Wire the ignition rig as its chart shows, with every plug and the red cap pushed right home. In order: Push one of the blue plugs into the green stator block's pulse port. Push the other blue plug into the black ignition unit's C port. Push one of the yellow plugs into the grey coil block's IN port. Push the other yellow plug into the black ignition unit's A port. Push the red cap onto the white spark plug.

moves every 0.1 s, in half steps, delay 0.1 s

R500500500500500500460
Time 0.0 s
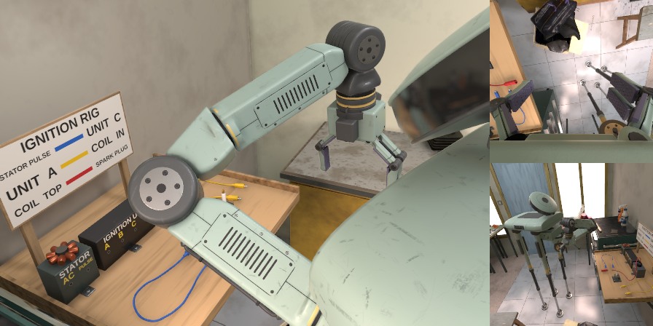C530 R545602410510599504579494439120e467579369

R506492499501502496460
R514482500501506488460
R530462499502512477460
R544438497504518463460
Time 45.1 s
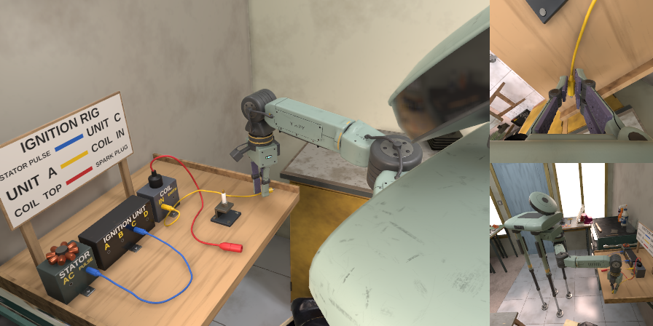C530 R502653484500600501460499592012e564602418

R455446488519498508500
R441442483525496510500
R432446481528494513500
R429446479530494514500
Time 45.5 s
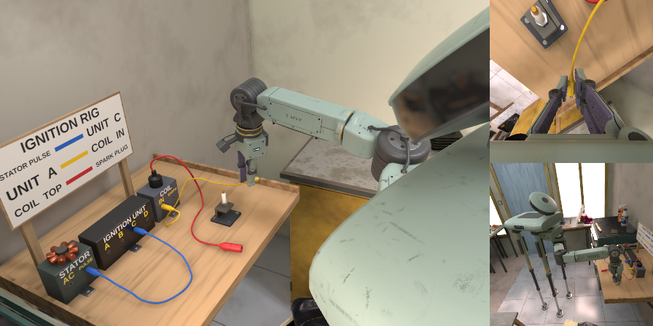C530 R491641480493598516458482589012e566596416

R427446475530494514500
R431456466526490511500
R433466452523482506500
R441480438514474500500
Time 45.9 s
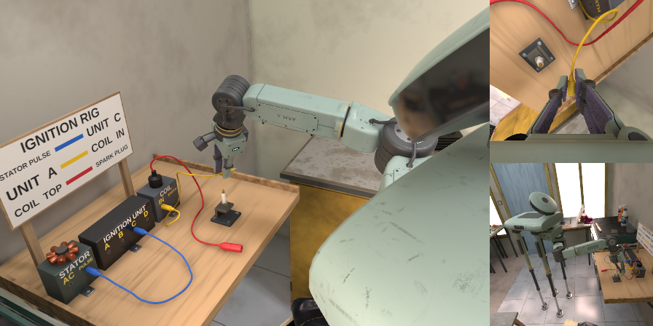C530 R476631474483592536455461580012e567591414

R445492426510468497500
R448502421507462493500
R451508421508456489500e487502505
R452508429510450485500
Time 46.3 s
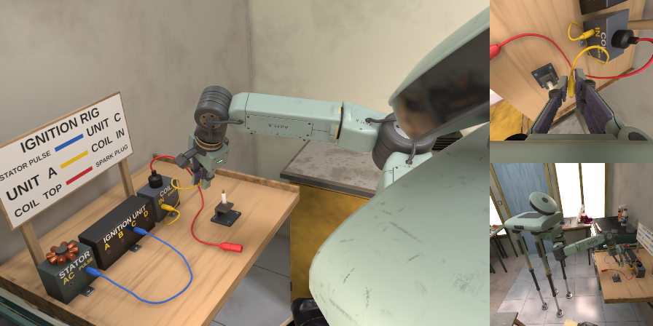C530 R465630458477590538435457563012e566588414

R452510436513444485500
R453512442514438483500
R455514446516438482500
R455518446518436481500
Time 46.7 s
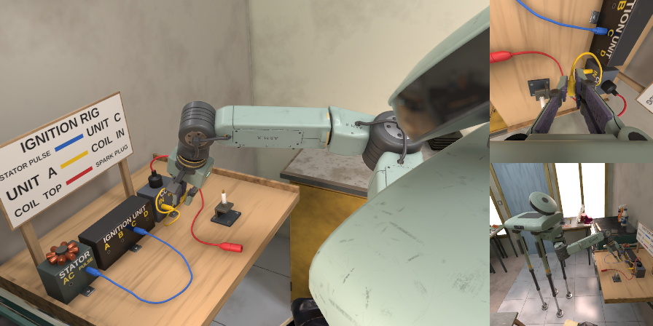C530 R454632445472589537411462525012e562588415

R456522449517438483500
R456524449516438482500
R457526447514438480500
R457528447513436478500
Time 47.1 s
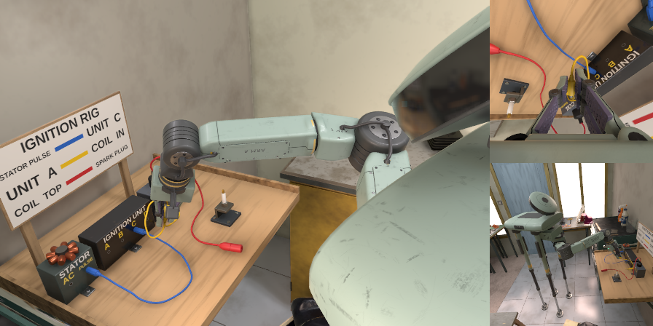C530 R445637433468588534406475477012e555589417

R458530448512436477500
R459532451507438476500
R462534453504440473500
R466530458501444474500
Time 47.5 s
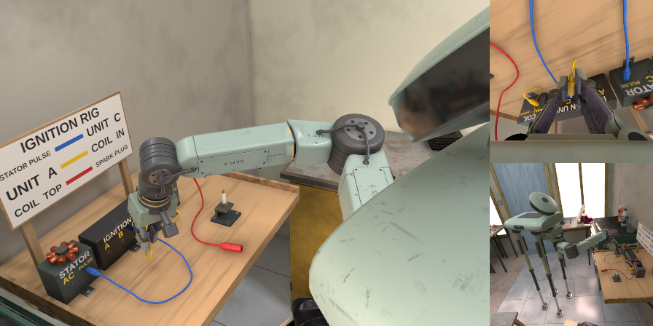C530 R436643422470592526424494435012e545590418

R472526463499450477500
R480518473499464484500
R489512485499478492500
R496506492498490496500
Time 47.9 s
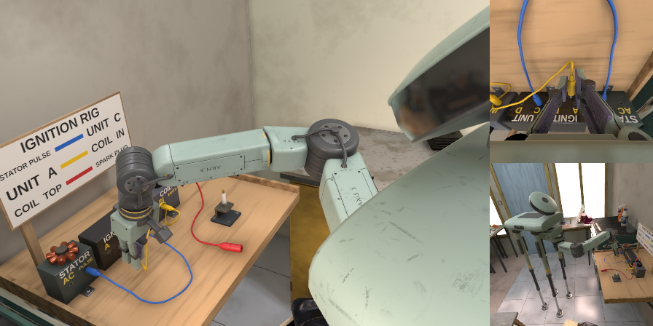C530 R430648415477596517449503414012e534592419

hold
hold
hold
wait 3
R496500502500500497500
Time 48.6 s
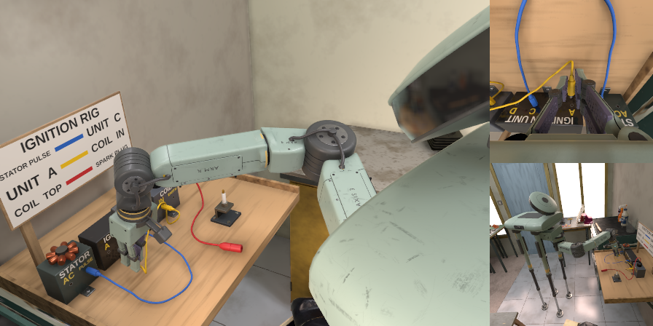C530 R430649415478596516451503413012e533593419

R492500504496500492500
R487500508490500486500
R480500510486498482500
R476500513485498480500
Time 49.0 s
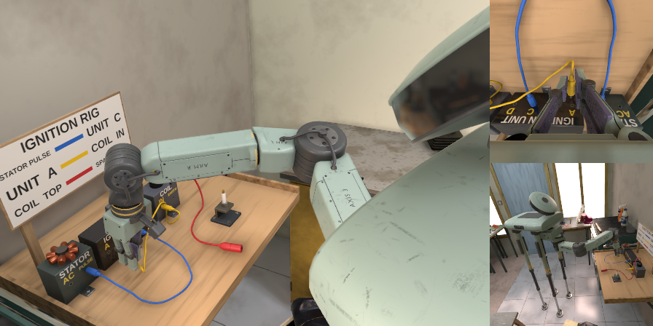C530 R428649416485598511451502413012e528593419

R476500513486500478500
R476500513488500482500
R477500511493500490500
R480500510496500495500
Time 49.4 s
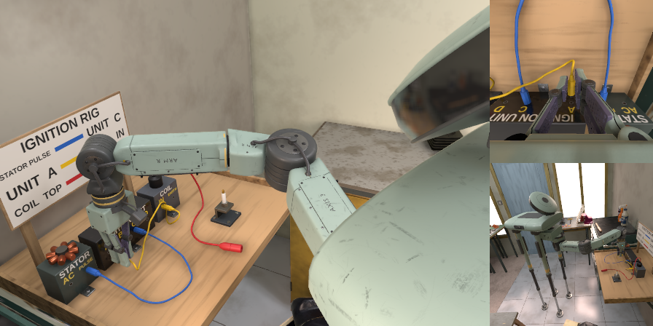C530 R423649419499600501452500412012e515595416

R483500510
R483500510
R483500510
R479500512
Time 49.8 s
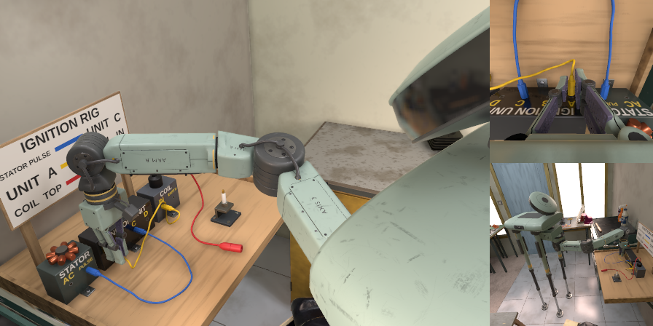C530 R419649420501600499453500412012e509596415

R482502512
R483502510
R483502510
hold
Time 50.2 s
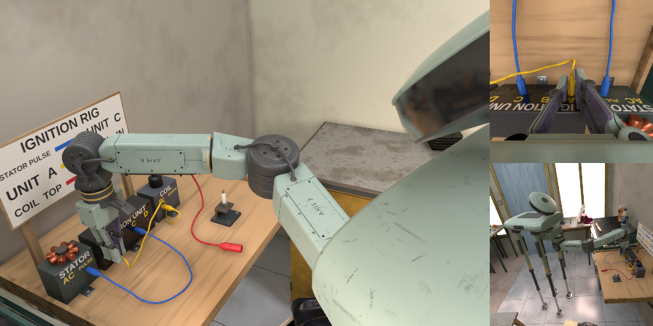C530 R418649421502600499453500412012e506596414

R486502510
R494502505
R503502500
R504502498
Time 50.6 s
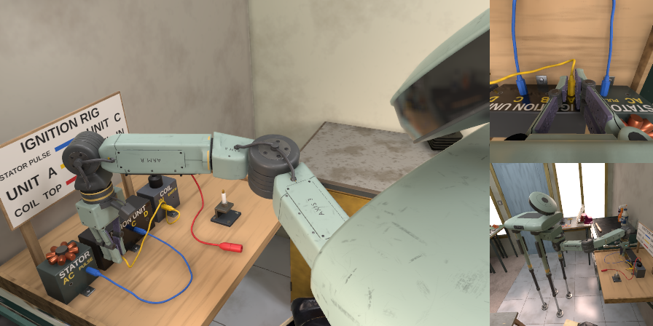C530 R418649421501600499453500412012e506596414

hold
R503500500
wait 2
R500500500
R499500502
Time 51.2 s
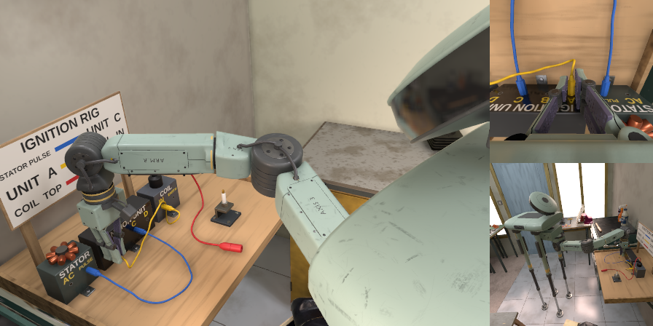C530 R418649421500600500453500412012e508596414

hold
R499500502500500500514
hold
hold
